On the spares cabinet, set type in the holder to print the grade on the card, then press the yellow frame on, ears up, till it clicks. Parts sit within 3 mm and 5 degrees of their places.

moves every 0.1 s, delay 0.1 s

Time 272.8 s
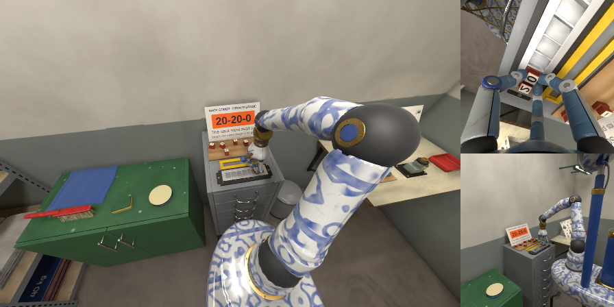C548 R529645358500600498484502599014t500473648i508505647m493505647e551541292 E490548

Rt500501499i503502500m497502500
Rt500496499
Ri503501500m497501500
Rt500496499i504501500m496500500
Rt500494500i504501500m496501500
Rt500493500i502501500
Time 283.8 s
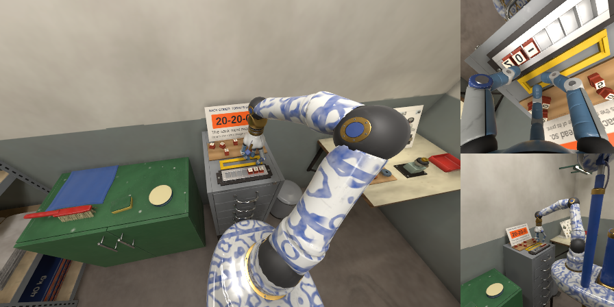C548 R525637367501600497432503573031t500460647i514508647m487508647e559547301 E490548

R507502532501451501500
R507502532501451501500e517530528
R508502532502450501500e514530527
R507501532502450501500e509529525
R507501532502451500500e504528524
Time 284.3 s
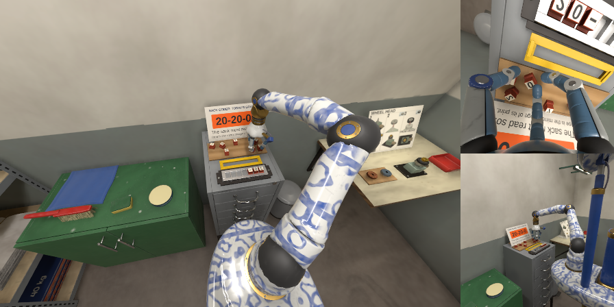C548 R529638385500600498401500490031t500460647i514508647m487508647e569562316 E490548

R507502531502454500500
R506502526502460500500
R504501521502467500500
R502500514502477500500
R502500509501485500500
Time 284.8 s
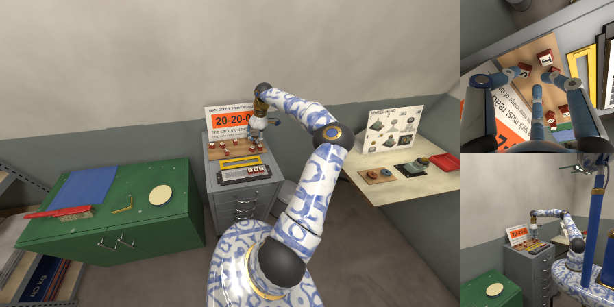C548 R533639399500600499437499422031t500460647i514508647m487508647e569575327 E490548

R501500504
R500500502
hold
hold
Ri497498500m503498500
R500500500500499500500
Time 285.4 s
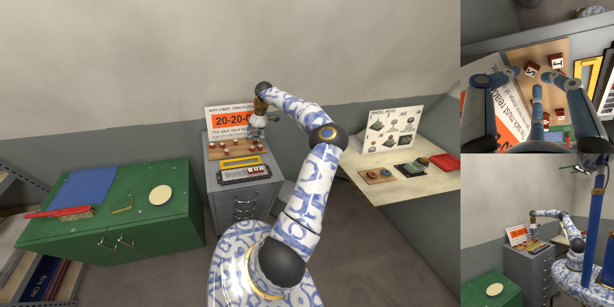C548 R533639402500600500448500415031t500460647i514508647m487508647e568577329 E490548

hold
R500500500500500500500
hold
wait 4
R499506499
R499512499
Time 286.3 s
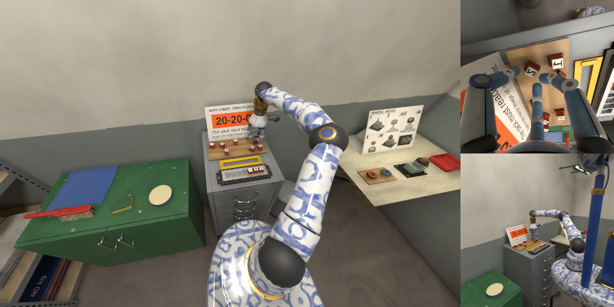C548 R533639402500600500448500414026t500460647i511506647m490506647e568577329 E490548

R499514499
R499512500
R500507500
hold
hold
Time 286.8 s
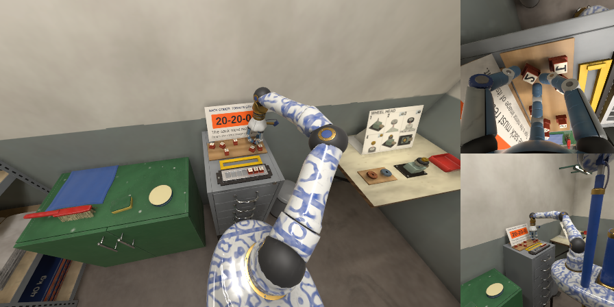C548 R533645402500600499448500414026t500460647i511506647m490506647e569578329 E490548

hold
Rt500505501i497498500m503498500
hold
Rt500506501i497498500
Rt500507500
Rt500508500
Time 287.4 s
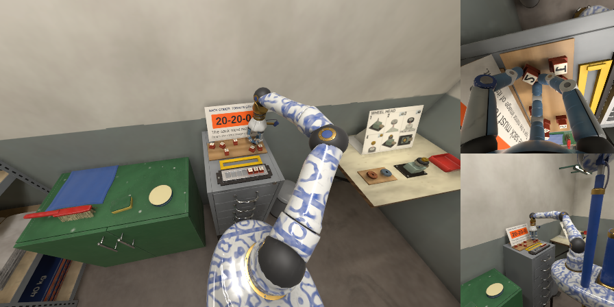C548 R533645402500600500448500414019t500465648i508504647m492504647e569578329 E490548

Rt500508499
Rt500509498i499500499m501500499
Rt500511497i498499498m502499498
Rt500511496i498497498m502497498
Rt500511496i497494498m502495498
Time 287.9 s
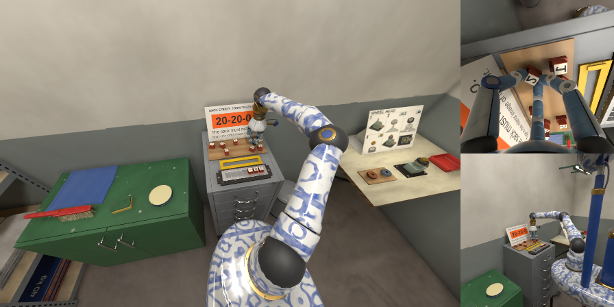C548 R533645402500600500448500414015t500473648i507506647m493506647e569578329 E490548

Rt500511496i497492498m502492498
Rt500511496i498492498m503492497
R500498500
R500491500e500500500
R499482498500502500500
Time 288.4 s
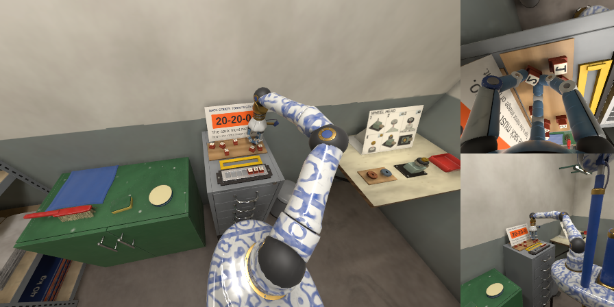C548 R533645402500600500448500414014t500474647i507506647m493506647e569578329 E490548

R497476490500514501500
R493474480500528502500
R491482472500540503500
R489493467500548503500e506472471
R488499465499551504500e504473470
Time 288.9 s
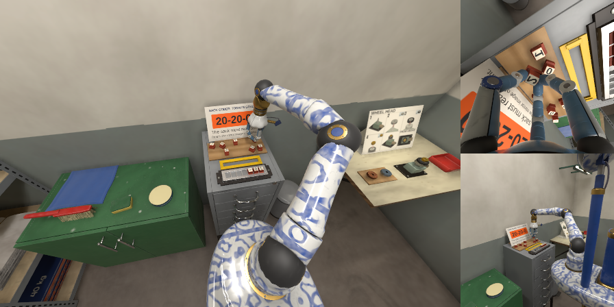C548 R530634395498600501421499439014t500474647i507506647m493506647e569569322 E490548

R488500465498551505500e499471469
R488500465497552506500e493470467
R488500465497552506500e488470465
R488500464496552506500e483470463
R488500464496552507500e478471463
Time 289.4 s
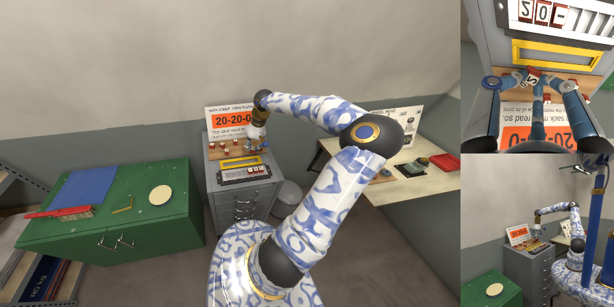C548 R524634376492600505405491529014t500474647i507506647m493506647e567553304 E490548

R488500466495550507500
R489500467495549507500
R490502471495542506500
R492506477496533505500
R496511487497520504500
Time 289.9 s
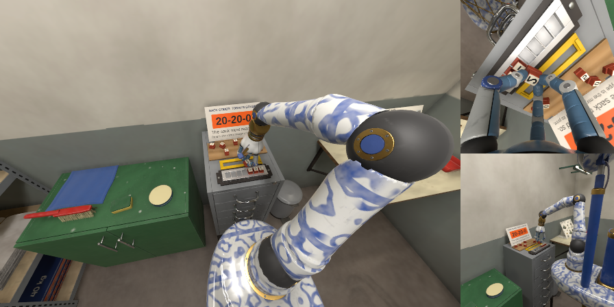C548 R517634358487599508465488593014t500474647i507506647m493506647e552539284 E490548

R499513495
R500508499
R500503500500500500500
R500500500
hold
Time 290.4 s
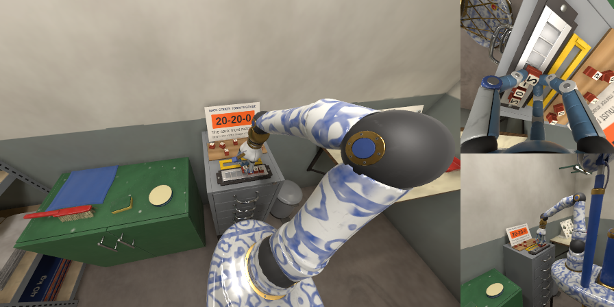C548 R516639355485599508482489598014t500474647i507506647m493506647e549538282 E490548

hold
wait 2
R500501500
R501503499501501499500
R501505499
R501505499
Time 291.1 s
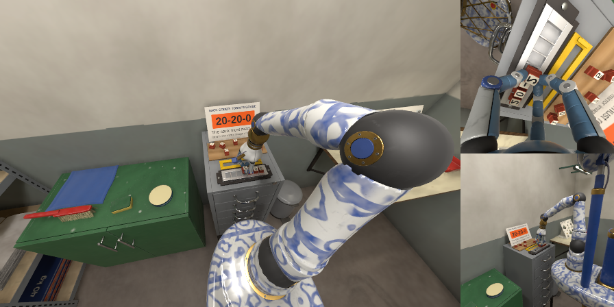C548 R516640355486599509483488598014t500474647i507506647m493506647e548537282 E490548

R501505499
hold
R502500499
R503500499
R502501499499500498500
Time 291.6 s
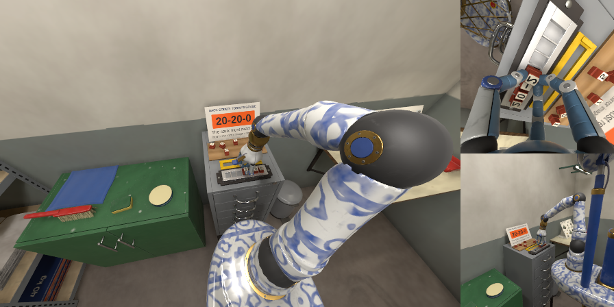C548 R517641354486599509483488598014t500474647i507506647m493506647e548538282 E490548

R499502500497500494500
R497504501496500491500
R496505501495500491500
R497506501496500492500
R498505501497500495500
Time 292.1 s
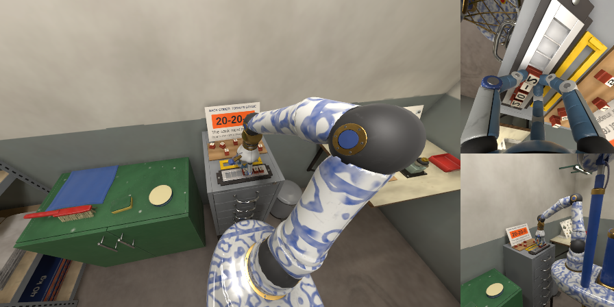C548 R516643355498600503482497598014t500474647i507506647m493506647e547538288 E490548

R498504500499500498500
R500503500
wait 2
Rt500503498i502500499m498500499
Rt500495499i503502500m497502500
Rt500496499
